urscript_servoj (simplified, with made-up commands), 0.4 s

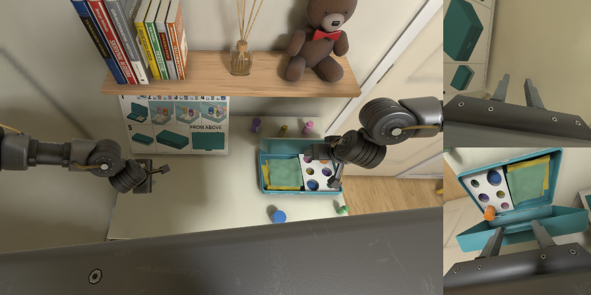R joints 77 60 -113 133 -57 -52 -22, 403 -349 1018, 43 -4 -90, 10 99 0, 60. L joints 65 35 -117 108 -39 -50 53, 435 222 886, 37 -4 -93, -93 7 -37, 32. Torso joints 940. Base. Head -6 60. Camera 115 -5 1619, 49 -5 -87, -10 -99 0
right: servoj([1.3423, 1.0415, -1.9711, 2.3174, -1.0006, -0.9066, -0.3836])
right: rq_move(116)
left: servoj([1.1292, 0.6127, -2.0483, 1.8880, -0.6755, -0.8778, 0.9270])
left: rq_move(180)
set_torso([0.940])
set_base([0.000, 0.000, 0.0000])
set_head([-0.1005, 1.0520])

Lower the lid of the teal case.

right: servoj([1.2005, 0.9843, -2.0319, 2.1840, -0.9131, -0.7473, -0.4431])
right: rq_move(127)
left: servoj([1.1304, 0.6120, -2.0473, 1.8880, -0.6789, -0.8767, 0.9296])
set_base([0.000, 0.000, -0.0002])
